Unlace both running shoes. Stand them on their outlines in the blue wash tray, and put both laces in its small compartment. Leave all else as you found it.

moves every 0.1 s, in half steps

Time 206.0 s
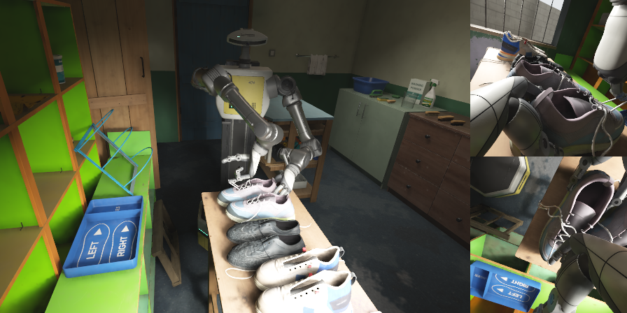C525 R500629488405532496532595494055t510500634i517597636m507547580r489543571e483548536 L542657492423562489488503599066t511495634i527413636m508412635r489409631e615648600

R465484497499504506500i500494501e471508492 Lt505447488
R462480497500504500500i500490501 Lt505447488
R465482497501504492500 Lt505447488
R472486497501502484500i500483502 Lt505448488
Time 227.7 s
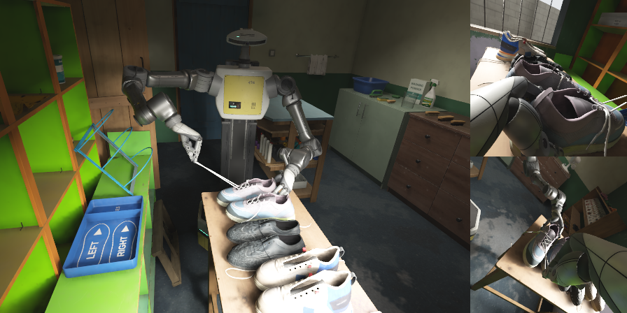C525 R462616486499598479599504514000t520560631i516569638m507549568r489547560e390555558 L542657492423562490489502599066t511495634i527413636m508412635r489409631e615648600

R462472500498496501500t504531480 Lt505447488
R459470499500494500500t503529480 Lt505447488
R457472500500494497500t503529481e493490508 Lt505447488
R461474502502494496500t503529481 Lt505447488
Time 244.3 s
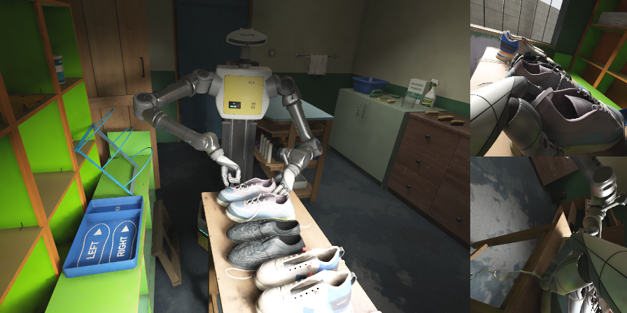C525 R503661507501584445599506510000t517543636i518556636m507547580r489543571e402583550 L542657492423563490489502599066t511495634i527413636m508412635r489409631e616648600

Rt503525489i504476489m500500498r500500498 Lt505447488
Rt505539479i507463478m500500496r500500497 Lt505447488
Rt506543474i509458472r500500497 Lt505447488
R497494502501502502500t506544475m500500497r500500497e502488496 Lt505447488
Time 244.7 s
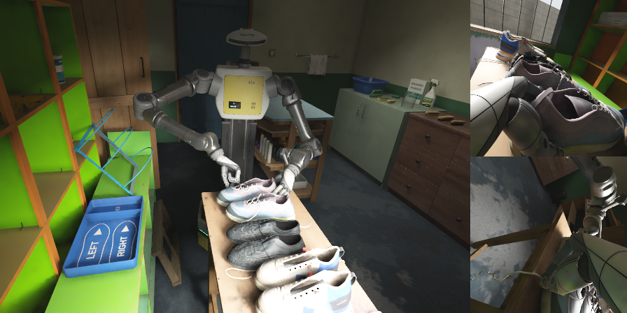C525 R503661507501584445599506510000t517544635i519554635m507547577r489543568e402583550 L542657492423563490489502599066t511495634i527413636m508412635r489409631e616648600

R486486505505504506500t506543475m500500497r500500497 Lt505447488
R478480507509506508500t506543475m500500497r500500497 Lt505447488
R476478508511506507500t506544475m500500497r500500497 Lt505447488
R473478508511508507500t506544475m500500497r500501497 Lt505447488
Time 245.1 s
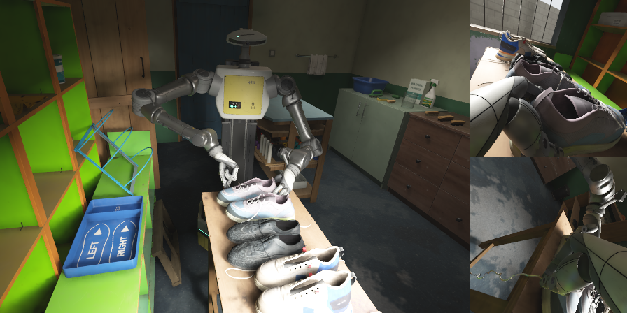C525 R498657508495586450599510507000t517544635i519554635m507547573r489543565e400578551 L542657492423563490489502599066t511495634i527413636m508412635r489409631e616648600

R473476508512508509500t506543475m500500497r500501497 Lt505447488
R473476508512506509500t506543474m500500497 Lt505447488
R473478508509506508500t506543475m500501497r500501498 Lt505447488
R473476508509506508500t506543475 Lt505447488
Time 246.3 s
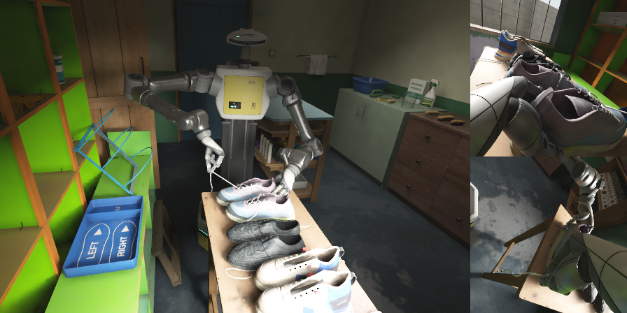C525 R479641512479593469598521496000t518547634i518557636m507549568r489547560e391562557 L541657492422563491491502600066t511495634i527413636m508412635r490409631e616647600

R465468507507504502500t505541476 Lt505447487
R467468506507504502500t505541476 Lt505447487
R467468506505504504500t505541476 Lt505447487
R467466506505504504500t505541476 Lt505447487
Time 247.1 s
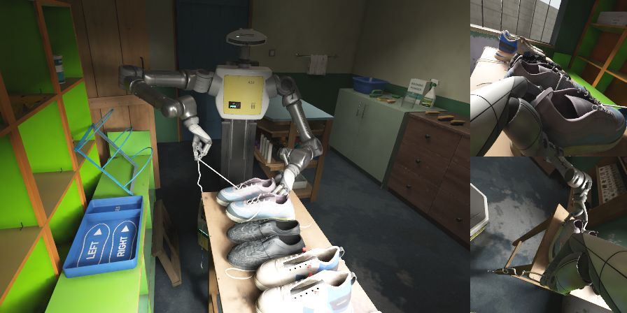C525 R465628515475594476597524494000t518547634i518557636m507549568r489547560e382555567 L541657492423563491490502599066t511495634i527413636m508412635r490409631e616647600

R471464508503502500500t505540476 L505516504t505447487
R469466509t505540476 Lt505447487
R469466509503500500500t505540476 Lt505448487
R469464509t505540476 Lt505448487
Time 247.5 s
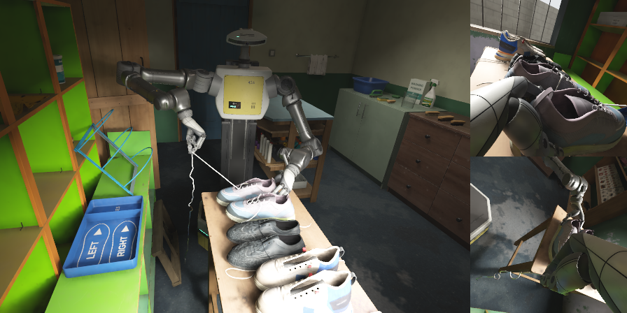C525 R458621516475594478597524494000t518547634i518557636m507549568r489547560e378551574 L541657492423563491490502599066t511495634i527413636m508412635r490409631e616648600

R471464508t505540476 Lt505448487
R471466508501498502500t505540476e488482524 Lt505448487
R471466508t505540476e488478527 Lt505448487
R471464508503500500500t505540476 Lt505448487
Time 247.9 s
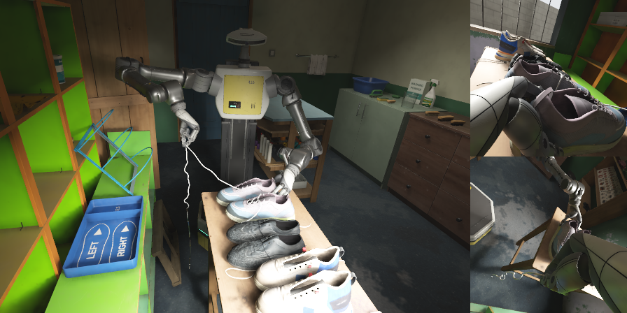C525 R451614518475594478597524495000t518547634i518557636m507549568r489547560e375547580 L541657492423563491490502599066t511495634i527413636m508412635r490409631e616647600

R472464509t505540476 Lt505448487
R472466507t505540476 Lt505448487
R475470507t505540476 Lt505448487
R482476506t505540476 Lt505448487
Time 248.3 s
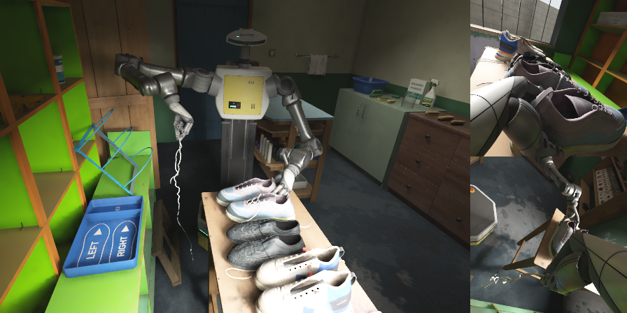C525 R445607519476595479597524495000t518547634i518557636m507549568r489547560e373545586 L541657492423563491490502599066t511494634i527413636m508412635r490409631e616648600

R492488503t505540476 Lt505448487
Rt505540476 Lt505448487
Rt505540476 Lt505448487
Rt505540476 Lt505448487
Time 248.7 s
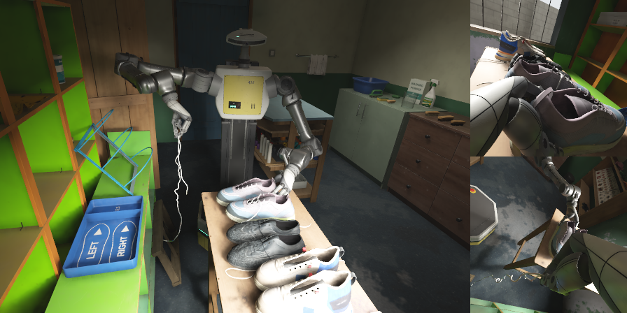C525 R444605520476595479597524495000t518547634i518557636m507549568r489547560e372544587 L541657492423563491490502599066t511494634i527413636m508412635r490409631e616648600

Rt505540476 Lt505448487
R503498500502498499500t505540476 Lt505448487
Rt505540476 Lt505448487
R503498500500500500500t505540476 Lt505448487
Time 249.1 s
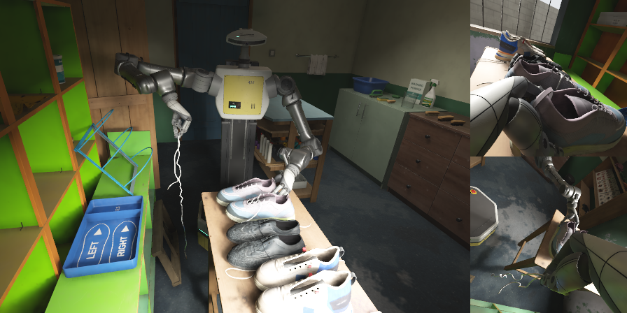C525 R444605520476595480597523496000t518547634i518557636m507549568r489547560e372544587 L541657492423563491490502599066t511494634i527413636m508412635r490409631e616648600

Rt505540476 Lt505448487
Rt505540476 Lt505448487
Rt505540476 Lt505448487
Rt505540476 Lt505448487
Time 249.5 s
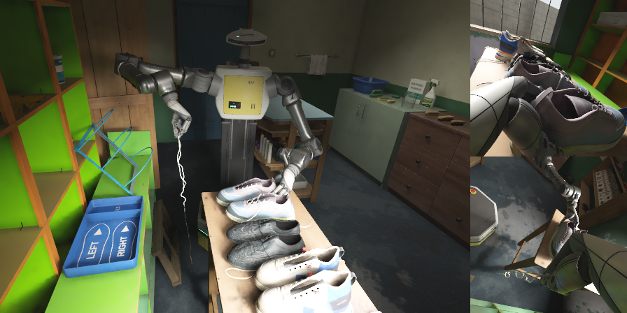C525 R444605520476595479597524495000t518547634i518557636m507549568r489547560e372544587 L541657492423563491490502599066t511494634i527413636m508412635r490409631e616648600

Rt505540476 Lt505448487
Rt505540476 Lt505448487
Rt505540476 Lt505448487
Rt505540476 Lt505448487
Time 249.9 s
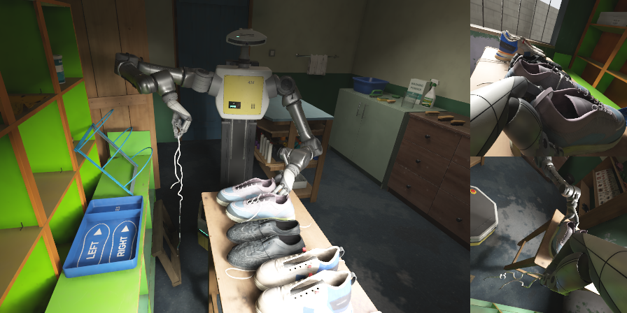C525 R444605520476595479597524495000t518547634i518557636m507549568r489547560e372544587 L541657492423563491490502599066t511494634i527413636m508412635r490409631e616648600

Rt505540476 Lt505448487
Rt505540476 Lt505448487
Rt505540476 Lt505448487
Rt505540476 Lt505448487
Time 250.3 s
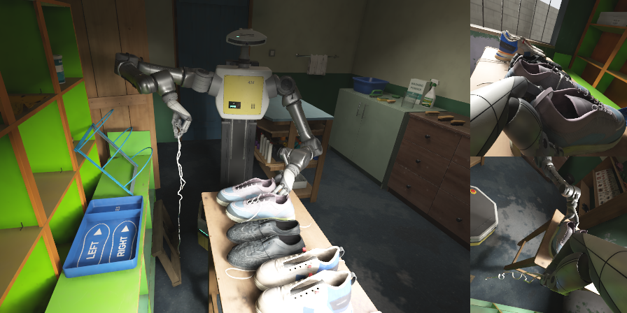C525 R444605520476595479597524495000t518547634i518557636m507549568r489547560e372544587 L541657492423563491490502599066t511494634i527413636m508412635r490409631e616648600

Rt505540476 Lt505448487
Rt505540476 Lt505448487
Rt505540476 Lt505448487
Rt505540476 Lt505448487
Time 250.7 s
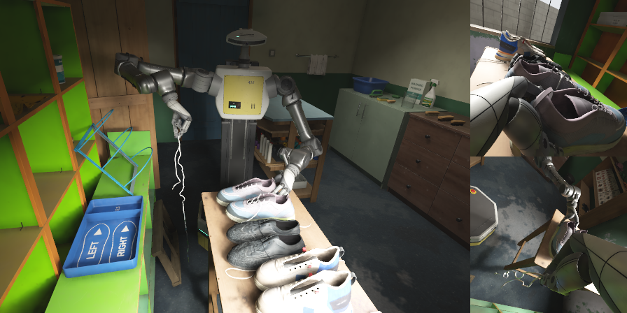C525 R444605520476595479597524495000t518547634i518557636m507549568r489547560e372544587 L541657492423563491490502599066t511494634i527413636m508412635r490409631e616648600

Rt505540476 Lt505448487
Rt505540476 Lt505448487
Rt505540476 Lt505448487
Rt505540476 Lt505448487
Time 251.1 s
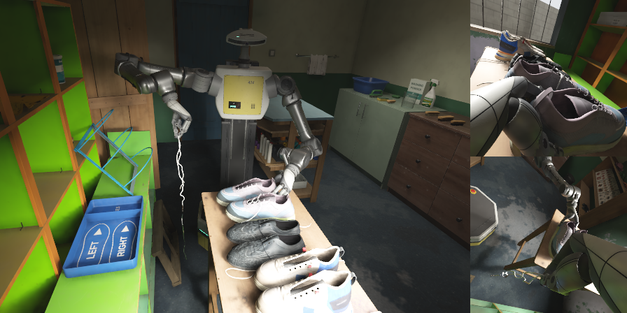C525 R444605520476595479597524495000t518547634i518557636m507549568r489547560e372544587 L541657492423563491490502599066t511494634i527413636m508412635r490409631e616648600

Rt505540476 Lt505448487
Rt505540476 Lt505448487
Rt505540476 Lt505448487
Rt505540476 Lt505448487
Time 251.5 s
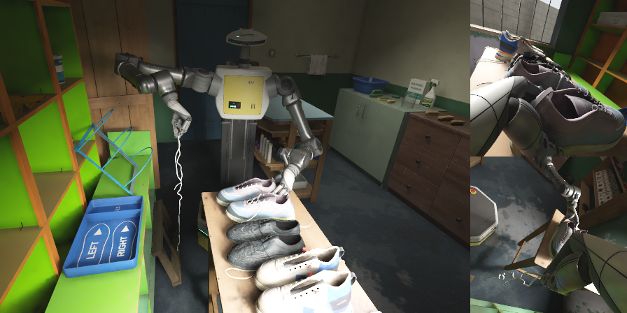C525 R444605520476595479597524495000t518547634i518557636m507549568r489547560e372544587 L541657492423563491490502599066t511494634i527413636m508412635r490409631e616648600

Rt505540476 Lt505448487
Rt505540476 Lt505448487
Rt505540476 Lt505448487
Rt505540476 Lt505448487
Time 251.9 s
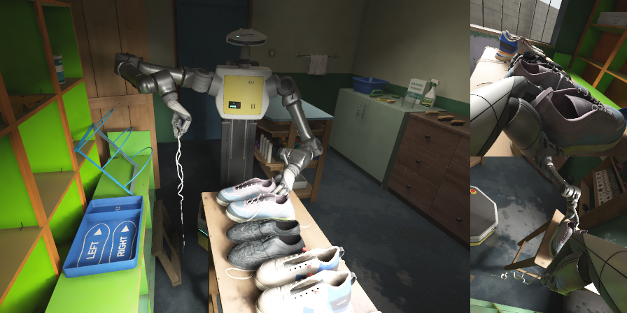C525 R444605520476595479597524495000t518547634i518557636m507549568r489547560e372544587 L541657492423563491490502599066t511494634i527413636m508412635r490409631e616648600

Rt505540476 Lt505448487
Rt505540476 Lt505448487
Rt505540476 Lt505448487
Rt505540476 Lt505448487
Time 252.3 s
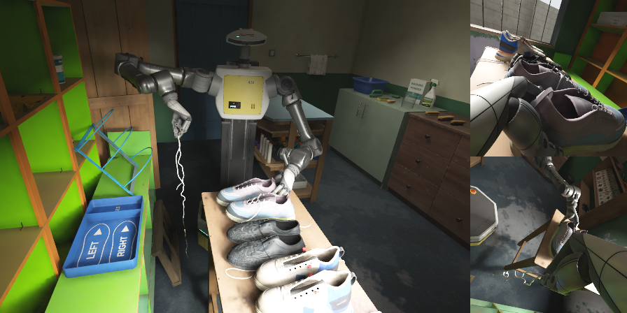C525 R444605520476595479597524495000t518547634i518557636m507549568r489547560e372544587 L541657492423563491490502599066t511494634i527413636m508412635r490409631e616648600

Rt505540476 Lt505448487
Rt505540476 Lt505448487
Rt505540476 Lt505448487
Rt505540476 Lt505448487
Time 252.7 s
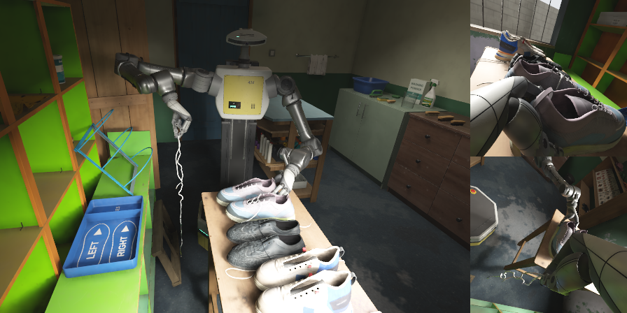C525 R444605520476595479597524495000t518547634i518557636m507549568r489547560e372544587 L541657492423563491490502599066t511494634i527413636m508412635r490409631e616648600

Rt505540476 Lt505448487
Rt505540476 Lt505448487
Rt505540476 Lt505448487
Rt505540476 Lt505448487
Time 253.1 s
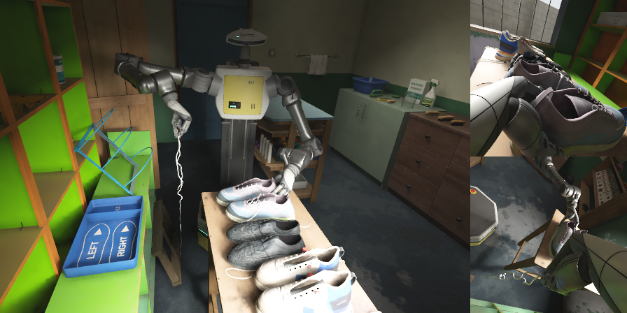C525 R444605520476595479597524495000t518547634i518557636m507549568r489547560e372544587 L541657492423563491490502599066t511494634i527413636m508412635r490409631e616648600

Rt505540476 Lt505448487
Rt505540476 Lt505448487
Rt505540476 Lt505448487
Rt505540476 Lt505448487
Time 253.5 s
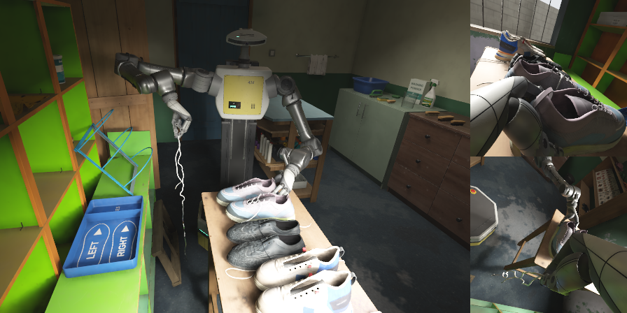C525 R444605520476595479597524495000t518547634i518557636m507549568r489547560e372544587 L541657492423563491490502599066t511494634i527413636m508412635r490409631e616648600

Rt505540476 Lt505448487
Rt505540476 Lt505448487
Rt505540476 Lt505448487
Rt505540476 Lt505448487
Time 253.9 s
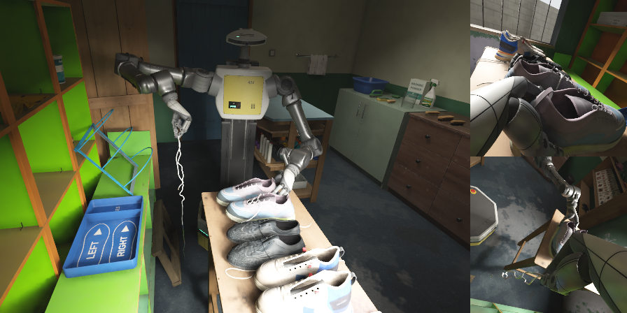C525 R444605520476595479597524495000t518547634i518557636m507549568r489547560e372544587 L541657492423563491490502599066t511494634i527413636m508412635r490409631e616648600

Rt505540476 Lt505448487
Rt505540476 Lt505448487
Rt505540476 Lt505448487
Rt505540476 Lt505448487
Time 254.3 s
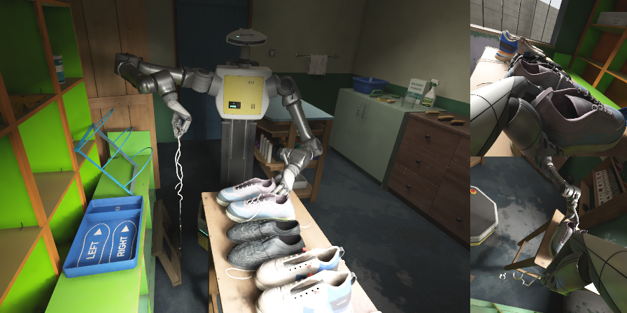C525 R444605520476595479597524495000t518547634i518557636m507549568r489547560e372544587 L541657492423563491490502599066t511494634i527413636m508412635r490409631e616648600

Rt505540476 Lt505448487
Rt505540476 Lt505448487
Rt505540476 Lt505448487
Rt505540476 Lt505448487
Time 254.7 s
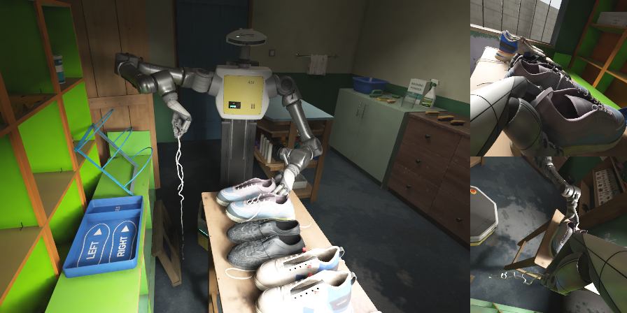C525 R444605520476595479597524495000t518547634i518557636m507549568r489547560e372544587 L541657492423563491490502599066t511494634i527413636m508412635r490409631e616648600

Rt505540476 Lt505448487
Rt505540476 Lt505448487
Rt505540476 Lt505448487
Rt505540476 Lt505448487
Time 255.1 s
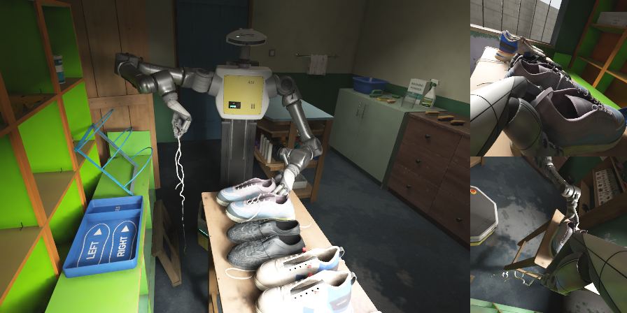C525 R444605520476595479597524495000t518547634i518557636m507549568r489547560e372544587 L541657492423563491490502599066t511494634i527413636m508412635r490409631e616648600

Rt505540476 Lt505448487
Rt505540476 Lt505448487
Rt505540476 Lt505448487
Rt505540476 Lt505448487
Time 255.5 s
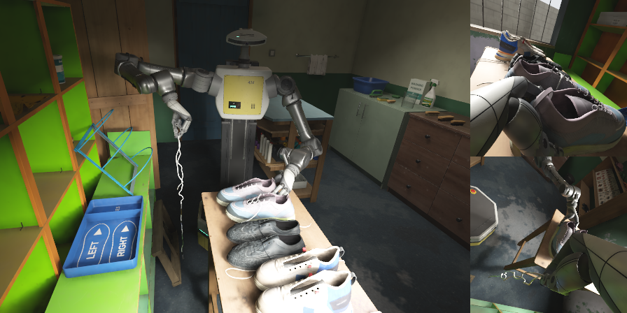C525 R444605520476595479597524495000t518547634i518557636m507549568r489547560e372544587 L541657492423563491490502599066t511494634i527413636m508412635r490409631e616648600

Rt505540476 Lt505448487
Rt505540476 Lt505448487
Rt505540476 Lt505448487
Rt505540476 Lt505448487
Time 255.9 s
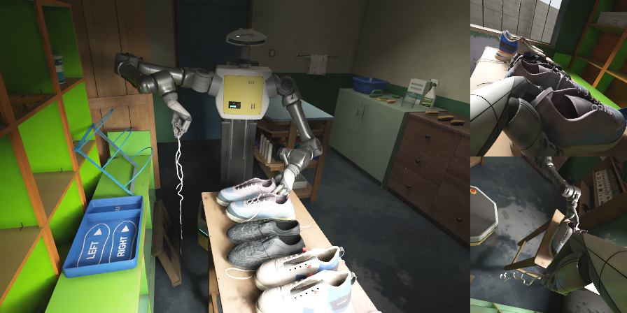C525 R444605520476595479597524495000t518547634i518557636m507549568r489547560e372544587 L541657492423563491490502599066t511494634i527413636m508412635r490409631e616648600

Rt505540476 Lt505448487
Rt505540476 Lt505448487
Rt505540476 Lt505448487
Rt505540476 Lt505448487
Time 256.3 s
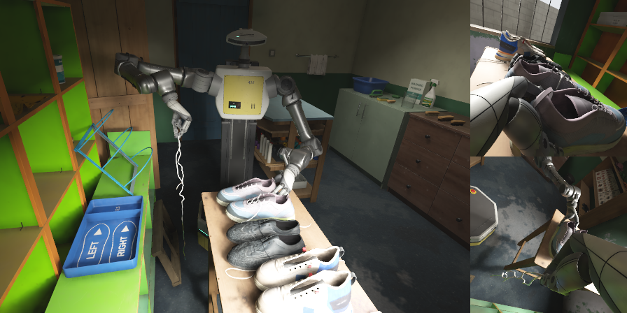C525 R444605520476595479597524495000t518547634i518557636m507549568r489547560e372544587 L541657492423563491490502599066t511494634i527413636m508412635r490409631e616648600

Rt505540476 L504516502t505448487e516490498
Rt505540476 Lt505448487e552460482
Rt505540476 Lt505448487e575436469
Rt505540476 Lt505448487e573426463
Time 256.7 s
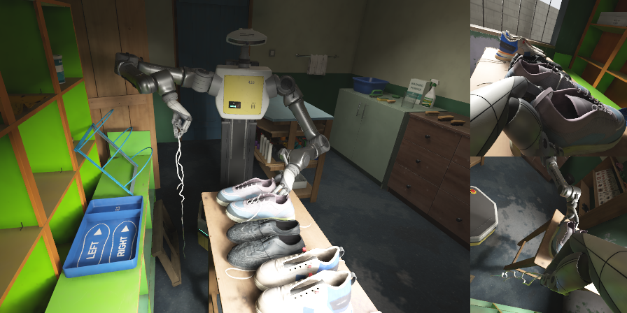C525 R444605520476595479597524495000t518547634i518557636m507549568r489547560e372544587 L541657492423563490490502599066t511495634i527413636m508412635r490409631e626639596

Rt505540476 Lt505448487e560426460
Rt505540476 Lt505447487e549428462
Rt505540476 Lt505447487e536432462
Rt505540476 Lt505448487e527438463
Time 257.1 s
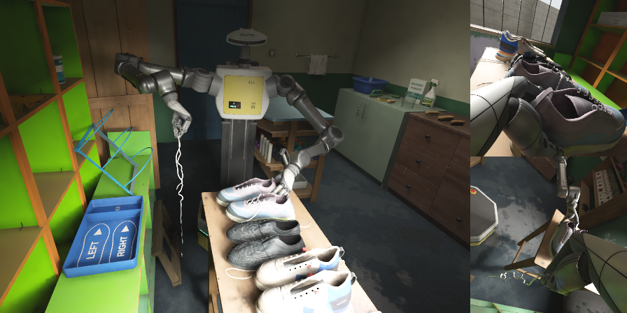C525 R444605520476595479597524495000t518547634i518557636m507549568r489547560e372544587 L541657492423563490489502599066t511495634i527413636m508412635r489409631e638623587

Rt505540476 Lt505447487e519442465
Rt505540476 Lt505447487e514446466
Rt505540476 Lt505448487e508450468
Rt505540476 Lt505447487e504456469
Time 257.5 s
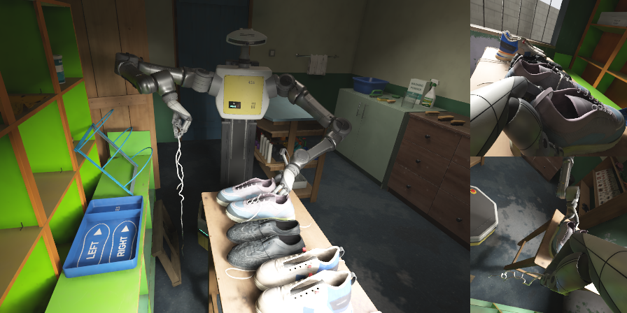C525 R444605520476595479597524495000t518547634i518557636m507549568r489547560e372544587 L541657492423563490489502599066t511495634i527413636m508412635r489409631e642610580

Rt505540476 Lt505448487e501460472
Rt505540476 Lt505447487
Rt505540476 Lt505448487
Rt505540476 Lt505447487
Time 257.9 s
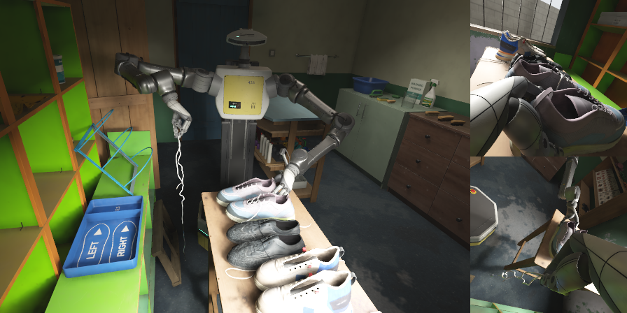C525 R444605520476595479597524495000t518547634i518557636m507549568r489547560e372544587 L541657492423563490489502599066t511495634i527413636m508412635r489409631e642604576

Rt505540476 Lt505448487
Rt505540476 Lt505448487
R507496502t505540476 L505510504t505448487
R518484506498496501500t505540476 L504494502501498502500t505448487
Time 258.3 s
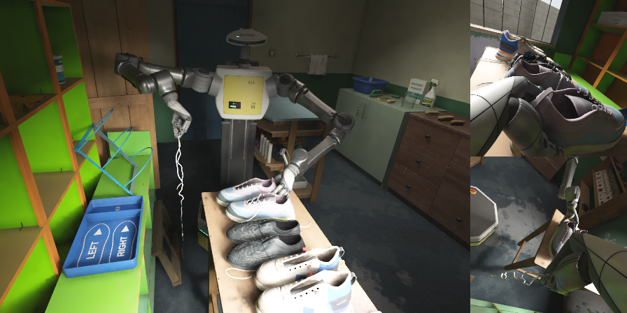C525 R444605520476595480597524495000t518547634i518557636m507549568r489547560e372544587 L541657492423563490489502599066t511494634i527413636m508412635r489409631e642604576

R531470511500490503500t505540476 L504474502501498504500t505448487
R546456520500486503500t505540476 L505450504499498508500t505448487
R557444527497484502500t505540476 L506430505500498510500t505448487
R567432531497482502500t505540476 L508420507499500508500t505448487
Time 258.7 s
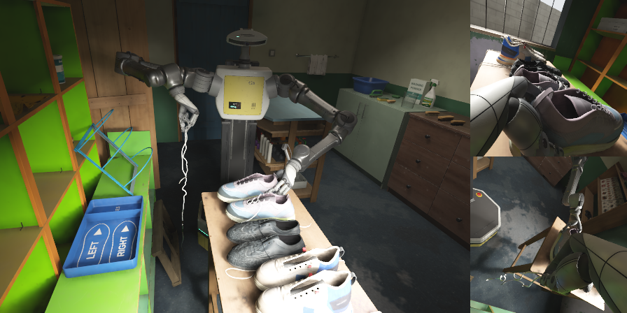C525 R453597522476594476597525504000t518547634i518557636m507549568r489547560e375542584 L542649492420560490488501599066t511495634i526413636m507412635r489409631e645599577

R573428532497478502500t505540476 L513414510498502507500t505448487
R576426529498478504500t505540476 L521406514499502506500t505448487
R576426529496478505500t505540476 L532398518501502504500t505448487
R577426531497478502500t505540476 L540396525500504500500t505448487
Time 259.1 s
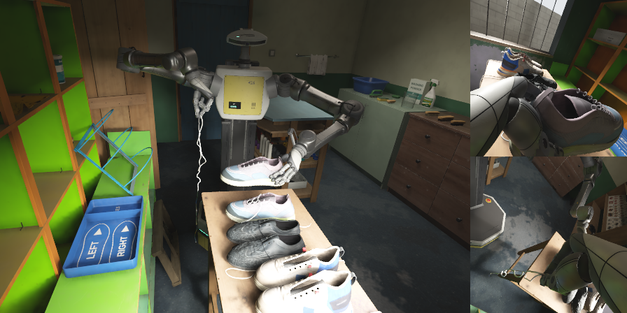C525 R468582528478593470594528518000t518547634i518557636m507549568r489547560e382536574 L546630494419557490489501599066t511495634i526413636m507412635r489409631e651585579

R576426532497476502500t505540476e552466449 L546398530499506498500t505448487
R575426531497476502500t505540476e557462450 L550402532500506500500t504448487
R575426531496478505500t505540476e563458451 L557406534502506499500t504448487
R575428531498478504500t505540476e568458454 L562412538502506499500t504448487
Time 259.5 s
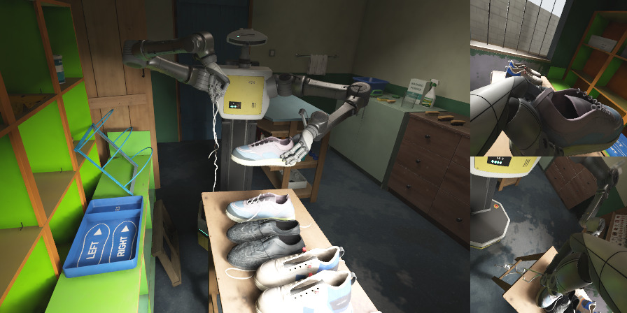C525 R484566534481592465589531533000t518547634i518557636m507549568r489547560e393528565 L556610501419558493493501600066t511495634i526413636m507412635r489409631e659563588

R575428531497478502500t505540476 L566418540499508498500t504448487
R573426532497476502500t505540476 L572426543500508500500t504448487
R573426532495476504500t505540476 L578432548500508500500t504448487
R572426530495478504500t505540476 L583442552500508500500t504448487
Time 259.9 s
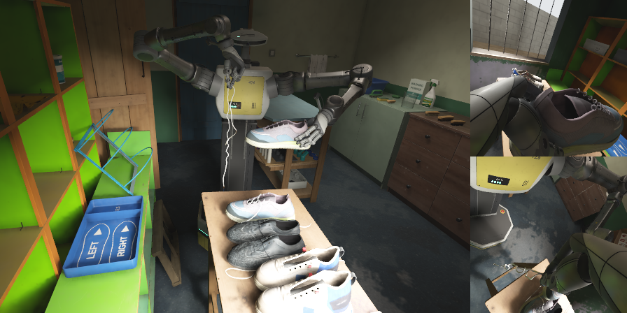C525 R500551540485590460582534546000t518547634i518557636m507549568r489547560e409519557 L571595510419559497498502600066t511495634i526413636m507412635r489409631e663544604

R573426532497478502500t505540476 L586450552498510501500t504448487e507444583
R572428530497478502500t505540476 L589456552500510503500t503448487e508470582
R572428530495478504500t505540476 L590462554501510502500t503448487e510492581
R572428530495478504500t505540476 L591464556502510499500t503448487
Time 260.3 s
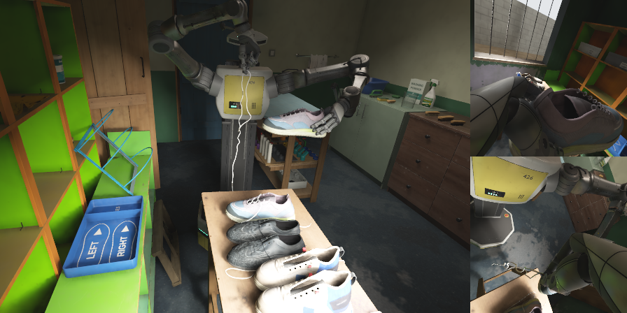C525 R516536546489589456572538558000t518547634i518557636m507549568r489547560e426509554 L589586521419558501504503600066t511495634i526413636m507412635r489409631e665536623

R568430528497478502500t505540476 L587466554502510499500t503448487
R558438526497480502500t505540476 L578468548503508500500t503448487
R544450521496484501500t505540476 L564472539503506500500t503448487
R532462515497490500500t505540476 L545476528500506500500t503448487
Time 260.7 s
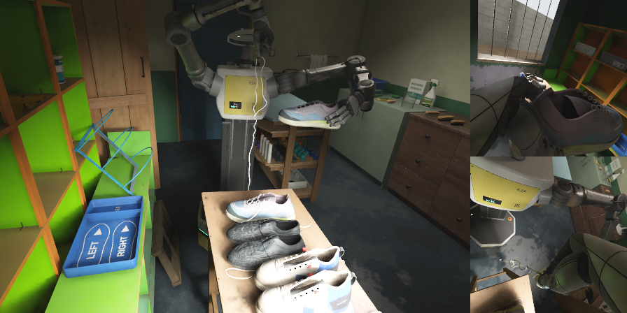C525 R529523551494588453562540567000t518547634i518557636m507549568r489547560e442502554 L606580531419559506509502600066t511495634i526413636m507412635r489409631e666539637

R520474510497494500500t505540476 L528482519t503448487
R508488507498496501500t505540476 L513490510t502448487
Rt505540476 Lt502448487
Rt505540476 L498498501t502448487
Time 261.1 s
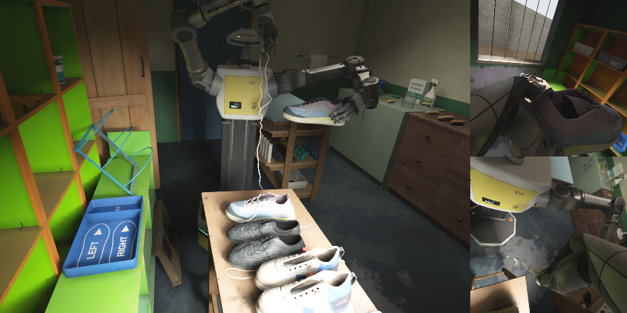C525 R532520552495588452560541569000t518547634i518557636m507549568r489547560e446500555 L610578533420559507510502599066t511495634i526413636m507412635r489409631e666539640

Rt505540476 L498498501501502502500t502448487
Rt505540476 Lt502448487
Rt505540476 Lt502448487
Rt505540476 Lt502448487
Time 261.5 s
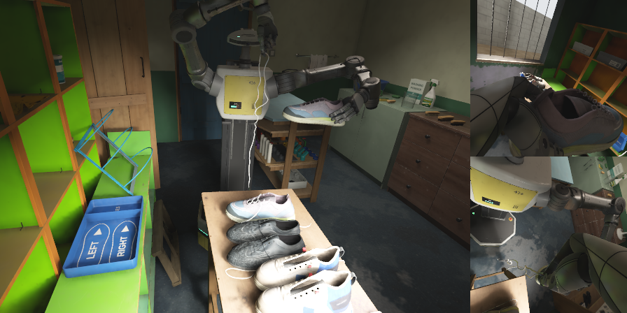C525 R532520552495587452560541568000t518547634i518557636m507549568r489547560e446500555 L610578533420559508511502599066t511495634i526413636m507412635r489409631e666539639

Rt505540476 L497496502t502448487
R494498505t505540476 L495496504t501448487
Rt505540476 Lt501448487
R494498505t505540476 L495496504t501448487
